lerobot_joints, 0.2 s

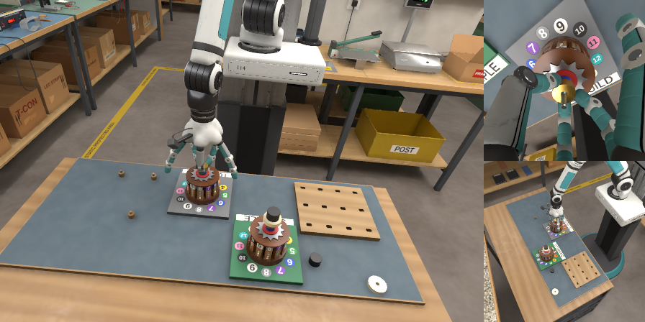R joints 17 31 124 0 25 161, 465 -123 127, 0 0 -100, -100 -3 0, 24, tips 0 -20 146, 89 -29 145, 11 17 147, -11 16 146, -89 -29 145. Torso joints 819. Base. Camera 1102 -19 639, -80 0 -60, -6 99 8
{"j1.pos": 17.1, "j2.pos": 31.0, "j3.pos": 123.9, "j4.pos": 0.5, "j5.pos": 25.1, "j6.pos": 160.9, "grip.pos": 15, "thumb_x.pos": 0.0, "thumb_y.pos": -20.1, "thumb_z.pos": 146.2, "index_x.pos": 89.0, "index_y.pos": -29.0, "index_z.pos": 144.9, "middle_x.pos": 11.5, "middle_y.pos": 16.5, "middle_z.pos": 146.8, "ring_x.pos": -11.1, "ring_y.pos": 15.8, "ring_z.pos": 146.4, "little_x.pos": -88.9, "little_y.pos": -29.3, "little_z.pos": 145.5, "t1.pos": 819.3, "forward.pos": 0.0, "left.pos": 0.0, "turn_left.pos": 0.0}

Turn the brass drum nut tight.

{"j1.pos": 17.0, "j2.pos": 31.0, "j3.pos": 123.9, "j4.pos": 0.4, "j5.pos": 25.1, "j6.pos": 168.6, "grip.pos": 15, "thumb_x.pos": 0.0, "thumb_y.pos": -21.1, "thumb_z.pos": 146.1, "index_x.pos": 89.8, "index_y.pos": -29.2, "index_z.pos": 144.7, "middle_x.pos": 12.5, "middle_y.pos": 17.5, "middle_z.pos": 146.8, "ring_x.pos": -11.1, "ring_y.pos": 16.8, "ring_z.pos": 146.4, "little_x.pos": -88.8, "little_y.pos": -29.3, "little_z.pos": 145.5, "t1.pos": 819.4, "forward.pos": 0.0, "left.pos": 0.1, "turn_left.pos": 0.0}
